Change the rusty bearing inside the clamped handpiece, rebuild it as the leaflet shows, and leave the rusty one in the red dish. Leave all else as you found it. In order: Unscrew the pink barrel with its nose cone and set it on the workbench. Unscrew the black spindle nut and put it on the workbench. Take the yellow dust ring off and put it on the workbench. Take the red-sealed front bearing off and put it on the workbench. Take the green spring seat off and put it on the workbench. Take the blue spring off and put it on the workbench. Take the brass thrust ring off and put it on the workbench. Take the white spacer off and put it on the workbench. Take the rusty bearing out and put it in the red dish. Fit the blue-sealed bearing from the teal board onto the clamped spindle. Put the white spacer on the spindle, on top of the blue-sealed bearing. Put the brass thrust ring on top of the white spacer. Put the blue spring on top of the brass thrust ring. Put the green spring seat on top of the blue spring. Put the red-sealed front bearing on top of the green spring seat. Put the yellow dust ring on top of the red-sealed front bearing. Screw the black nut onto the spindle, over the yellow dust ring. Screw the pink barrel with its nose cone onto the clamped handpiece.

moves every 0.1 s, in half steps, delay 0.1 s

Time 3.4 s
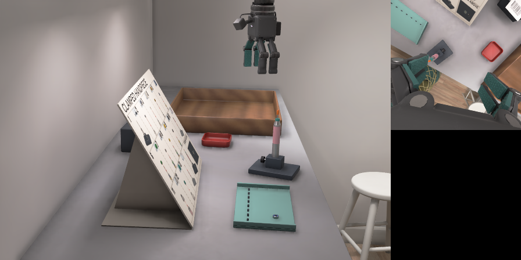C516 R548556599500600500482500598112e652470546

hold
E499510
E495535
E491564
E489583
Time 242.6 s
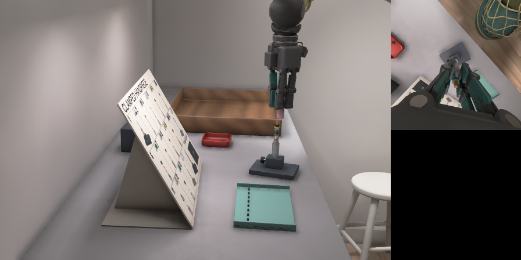C516 R560573578500600500538500407014e618478676

R496522499
R500524500
R502524499
R501522497e492512501
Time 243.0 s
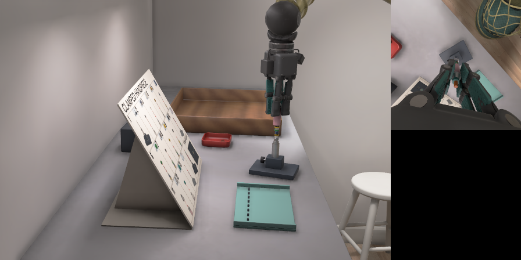C516 R559578577500600500537500407014e616479674

R499512498
R500504500
hold
hold
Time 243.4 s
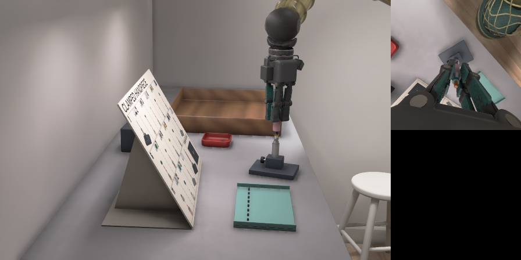C516 R558582577500600500537500407014e615481674

R499506498
R499512498
R500512500
R502506499
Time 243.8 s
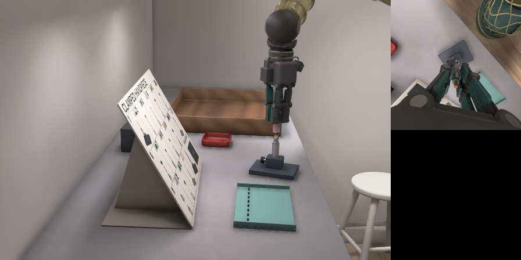C516 R558583577500600500537500407014e614481674

R502502499
R502504499
R499508498
R499510498
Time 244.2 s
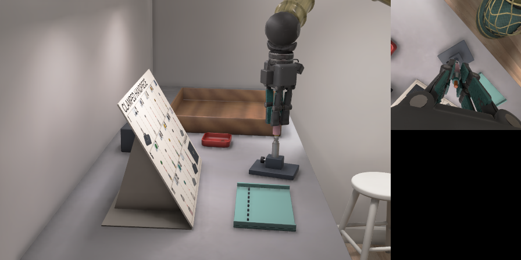C516 R559584577500600500537500407014e614481674

hold
hold
hold
R502508499
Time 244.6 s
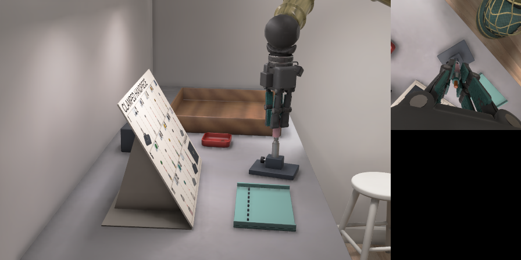C516 R558586577500600500537500407014e613482674

R502514499
R500512500
R500506500
R499502498
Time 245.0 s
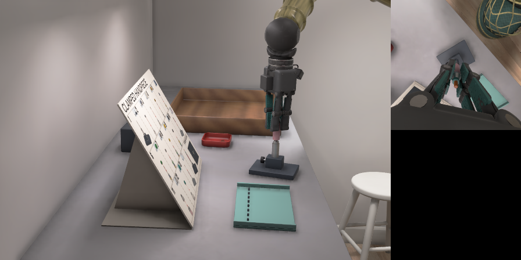C516 R559588577500600500537500407014e613482673

R499500498
R502500499
hold
R502500499
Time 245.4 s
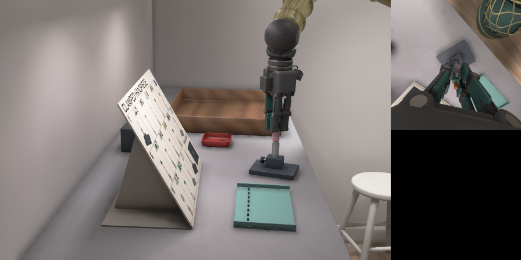C516 R558588577500600500537500407014e612482673

hold
R499502498
hold
hold
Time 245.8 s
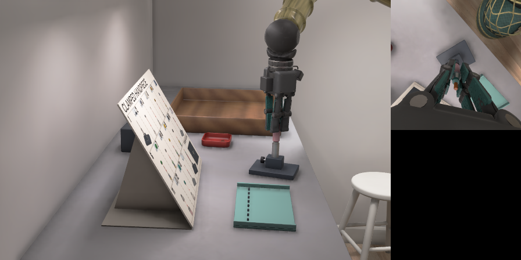C516 R559589577500600500537500407014e612482673

hold
R499502498
R499504498
R500504500
R500504500
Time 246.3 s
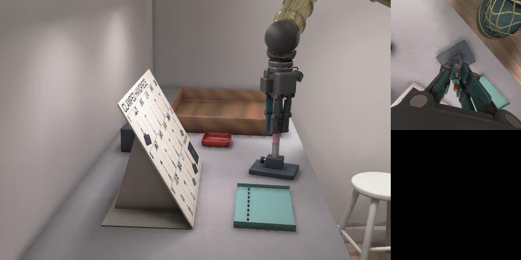C516 R559589577500600500537500407014e612482673

hold
R499500498
hold
hold
R499500498502542499500e497498497
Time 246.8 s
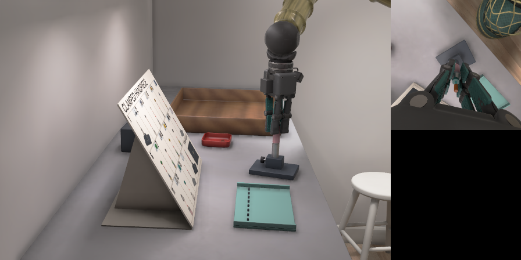C516 R559590577500600500537500407014e612483673

R499500498503586501500
R499500498501602502500e499484490
R499500498501604502500
R499500498501604502500e499482490
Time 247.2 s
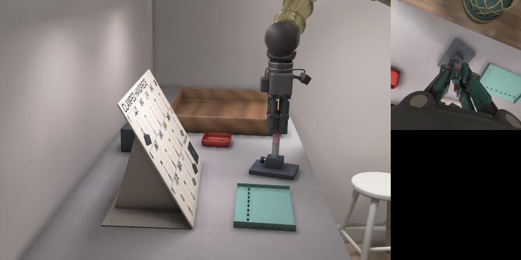C516 R559590577500600500487500401014e612481672

R499500498501602502500
R499500498501602502500e498482488
R499500498503604501500
R499500498503604501500e498480486
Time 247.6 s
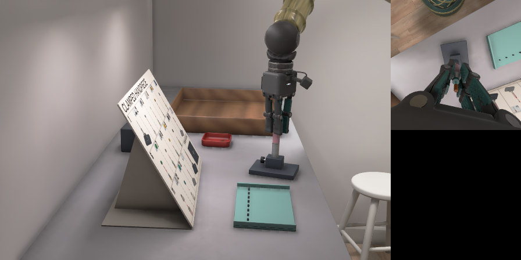C516 R559590577500600500427500432014e612477670

R499500498501602502500
R499500498501602502500e499476484
R499500498503604501500
R499500498501604502500e498472480
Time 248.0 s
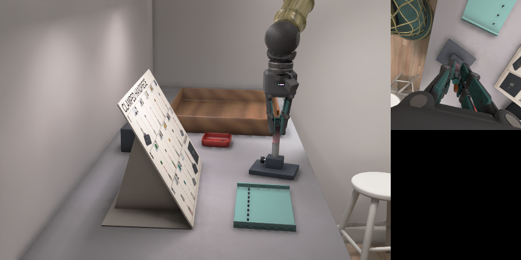C516 R559590577500600500401500513014e612472667

R499500498501602502500
R499500498501602502500e498472475
R499500498501602502500
R499500496501602502500e497468471
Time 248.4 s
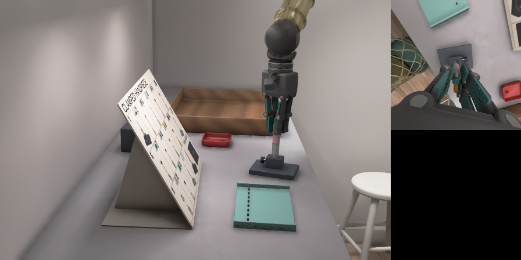C516 R559590577500600500440500580014e612466663

R499500496503604501500
R499500498501606502500e499462465
R499500498501608502500e502464466
R499500498501608502500
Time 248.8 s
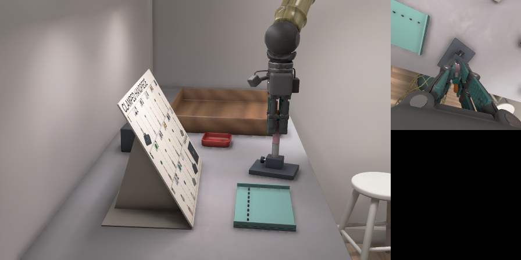C516 R559590577500600500515500599014e612458656

R499498496501608502500e498452448
R499498496503608501500e498454446
R499500496501608502500
R499500498501610502500e501448430
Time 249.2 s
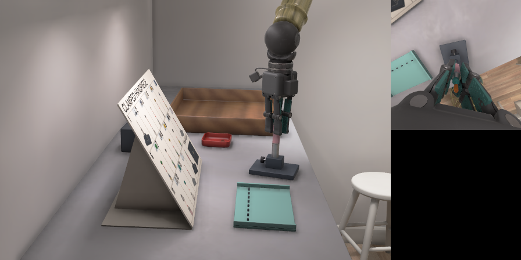C516 R559590577501600500583499556014e611449646

R499498496501600502500
R497498497503560501500e500470454
hold
hold
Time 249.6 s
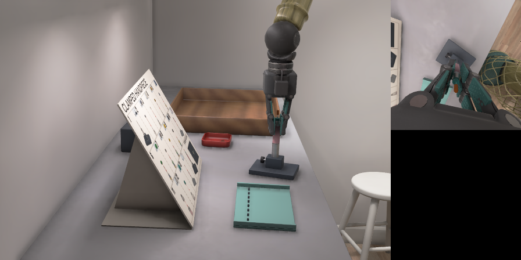C516 R559590577500600500600500495014e612441634

hold
hold
R499500498500500500500
hold
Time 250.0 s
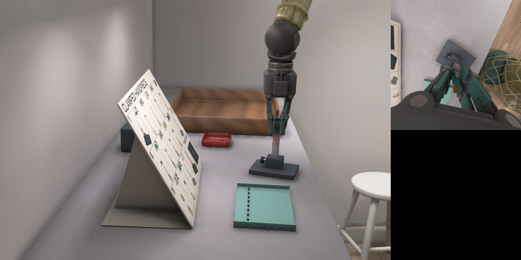C516 R559590577500600500600500491014e612441634

hold
hold
R499500496502498499510
hold
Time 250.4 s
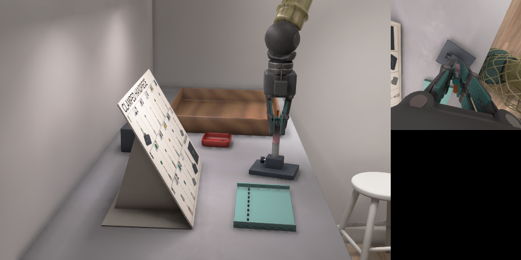C516 R559590578500600500600500490014e612441634

hold
hold
R503498501500496500500
R502498499500460500500e501518529
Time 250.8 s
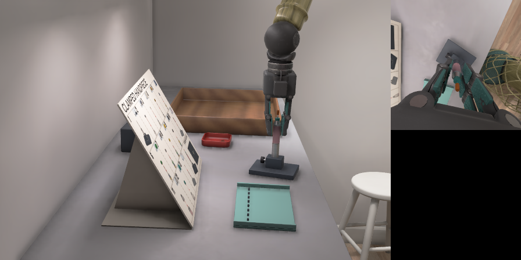C516 R559590577500600500600500491024e611440634

R499500498500416500500e500538559
R498502501500394500500e499550570
R499500503500390500500
R502498499499390498500e501548556
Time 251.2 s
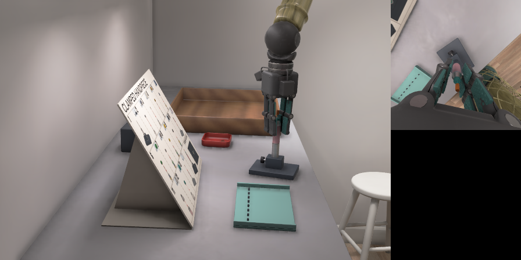C516 R559590577500600500590500543024e611447644

R503498495499392498500e500550552
R499500498500394500500e500546546
R500500500500394500500
R502500499499394498500e498540534
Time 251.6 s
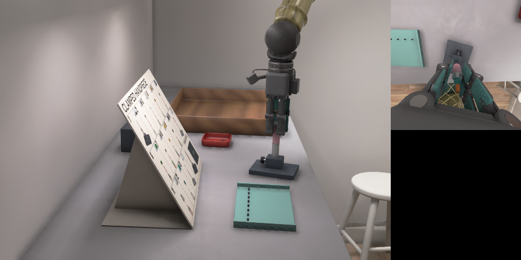C516 R559590577500600500530500595024e612458655

R502500499501396497500e498540532
R500500500500398500500
R500502500500398500500e501532523
R501500497500398500500
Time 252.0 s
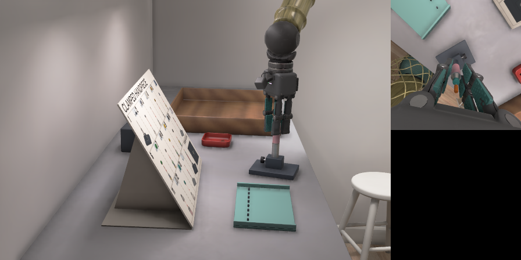C516 R559590577500600500452500588024e612465662

R501498497499398498500e500528521
R502498499499400498500
R500502500500400500500e499526517
R500500500500398500500e499526517
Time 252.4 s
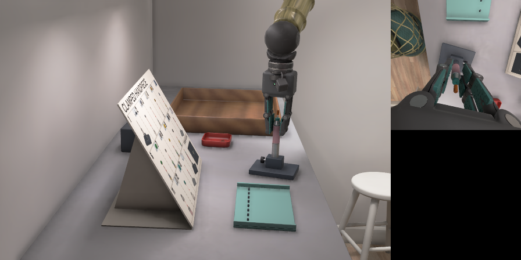C516 R559590577500600500404500529024e612471666

R499500498500398500500
R500500500500398500500e499524511
R501498497500398500500
R502500499499398498500e500522513
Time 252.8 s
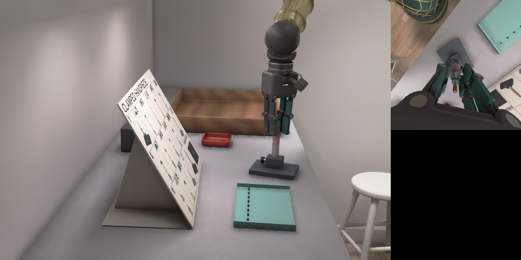C516 R559590577500600500411500454024e612476670

R500500500499398498500
R500500500500398500500e501518510
R499498498500412500485
R501500497500450500500
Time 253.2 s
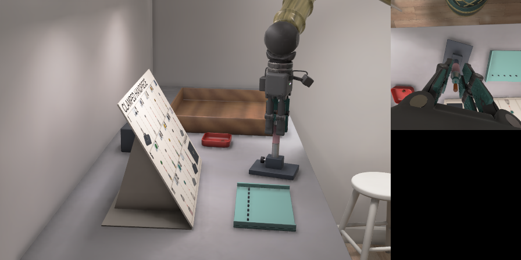C516 R559590577500600500470500405024e612481672

hold
hold
R499500498500514500500e501502502
R499500498500552500494
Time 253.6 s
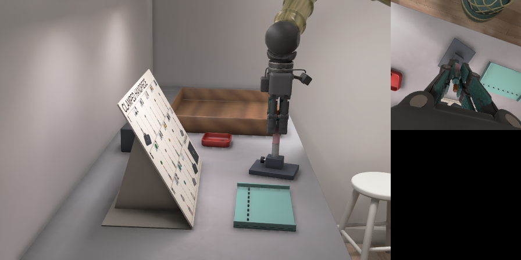C516 R559590577500600500492500400014e612481672

R499500498500588500500e500486494
R499500498501602502500e499486492
R499500498501604502500
R499500498501604502500e498480488
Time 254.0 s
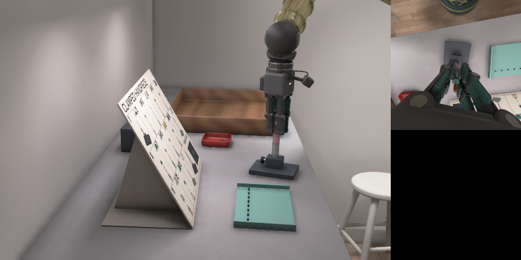C516 R559590577500600500441500419014e612479671

R499500498501602502500
R499500498501602502500e498480486
R499500498501604502500
R499500498501602502500e499476484
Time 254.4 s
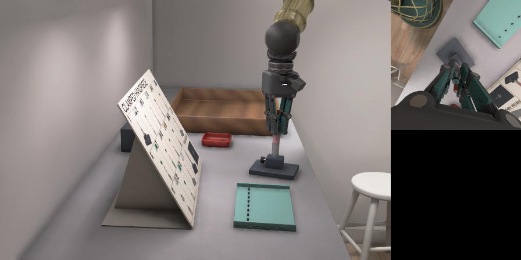C516 R559590577500600500401500485014e612475669

R499500498501602502500
R499500498501602502500e497476478
R499500496501602502500
R499500496501602502500e499472477
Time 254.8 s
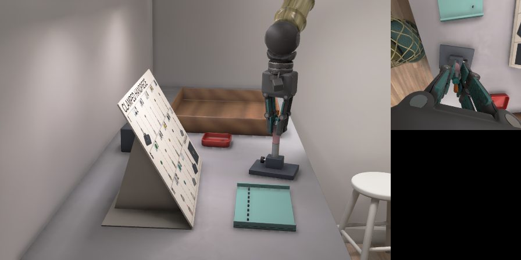C516 R559590577500600500419500559014e612470665

R499500496501602502500
R499500498501602502500e498468473
R499500496501602502500
R499500496501604502500e497462463
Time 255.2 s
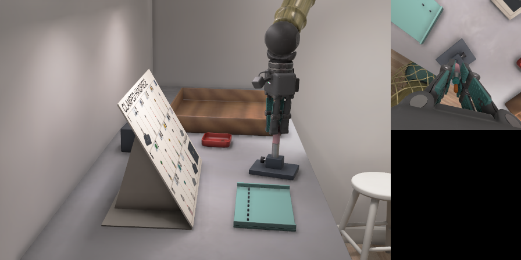C516 R559590577500600500475500597014e612463660

R499500496501606502500e498462461
R499500498501608502500e501458456
R499500496501608502500e498454448
R499500496503606501500e497452444
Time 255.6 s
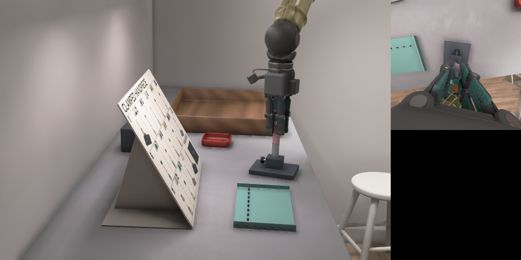C516 R559590578500600499560500580014e612455652

R499500496503608501500
R499500496501610502500e500446429
R499500496501586502500
R499500496503540501500
